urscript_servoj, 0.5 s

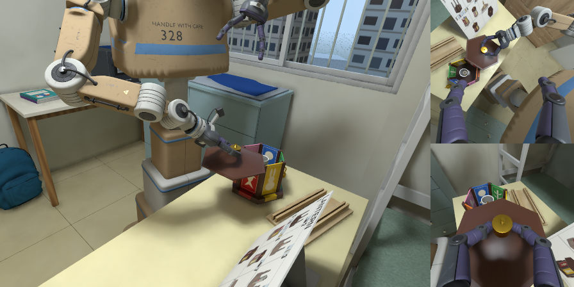R joints 43 27 -67 89 -39 -5 133, 395 8 227, 16 80 -58, 98 -19 0, 29, tips 0 -23 145, 0 22 146. L joints 108 36 -57 142 -80 24 -93, 263 101 521, 14 -47 -87, -55 -77 33, 126, tips 0 75 146, 0 -74 147. Torso joints 655. Base. Camera 914 -453 597, -72 53 -45, 56 82 7
servoj([0.7567, 0.4683, -1.1670, 1.5504, -0.6871, -0.0924, 2.3138]) # right
rq_move(197) # right
set_thumb([0.000, -0.023, 0.145]) # right
set_index([0.000, 0.022, 0.146]) # right
servoj([1.8783, 0.6345, -0.9901, 2.4721, -1.3914, 0.4245, -1.6209]) # left
rq_move(0) # left
set_thumb([0.000, 0.075, 0.146]) # left
set_index([0.000, -0.074, 0.147]) # left
set_torso([0.655])
set_base([0.000, 0.000, 0.0000])

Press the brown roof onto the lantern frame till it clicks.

servoj([0.7535, 0.1939, -1.2456, 1.4274, -0.5883, -0.2571, 2.3242]) # right
rq_move(227) # right
set_thumb([0.000, 0.003, 0.134]) # right
set_index([0.000, -0.016, 0.127]) # right
servoj([1.8772, 0.6345, -0.9906, 2.4731, -1.3911, 0.4229, -1.6206]) # left
set_base([0.000, 0.000, -0.0001])
